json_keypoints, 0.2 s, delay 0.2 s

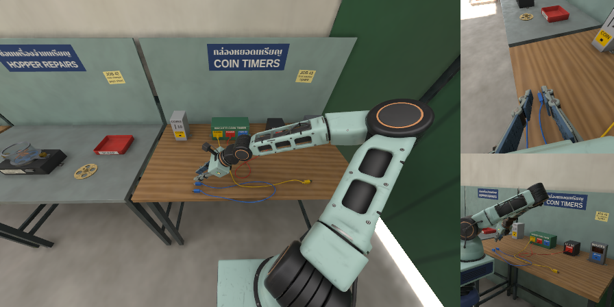R 428 263 102, 18 65 -74, 98 -11 15, 25. Base. Camera 2 133 651, 71 -1 -70, -2 -100 0
{"arm": {"points": [405.4, 185.2, 190.2, 405.6, 265.4, 98.2, 449.6, 260.6, 105.0]}, "base": [0.0, 0.0, 0.000]}

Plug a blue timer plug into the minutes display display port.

{"arm": {"points": [401.7, 176.2, 162.3, 378.6, 267.0, 84.0, 423.4, 267.9, 84.7]}, "base": [0.1, 0.0, 0.000]}
